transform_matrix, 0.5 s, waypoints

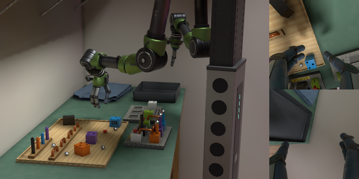R 320 -512 1095, 48 -57 -67, 43 -51 74, 126, tips 0 -75 146, 12 74 147, -12 74 147. L 464 57 928, -1 0 -100, -18 -98 0, 47, tips 0 33 145, 12 -31 147, -12 -32 147. Base. Camera -454 1718 1481, 39 -88 -25, -91 -41 0
right matrix: 0.764 0.430 0.481 0.320 0.645 -0.513 -0.567 -0.512 0.003 0.743 -0.669 1.095; gripper: 0.126; thumb: 0.000 -0.075 0.146; index: 0.012 0.074 0.147; middle: -0.012 0.074 0.147
left matrix: 0.983 -0.184 -0.006 0.464 -0.184 -0.983 0.001 0.057 -0.006 0.000 -1.000 0.928; gripper: 0.047; thumb: 0.000 0.033 0.145; index: 0.012 -0.031 0.147; middle: -0.012 -0.032 0.147
base: 0.000 0.000 0.000

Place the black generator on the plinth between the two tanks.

right matrix: 0.765 0.430 0.480 0.320 0.644 -0.514 -0.566 -0.512 0.003 0.742 -0.670 1.094
left matrix: 0.850 0.526 -0.003 0.592 0.526 -0.850 -0.002 0.142 -0.004 0.000 -1.000 0.909; middle: -0.012 -0.031 0.147
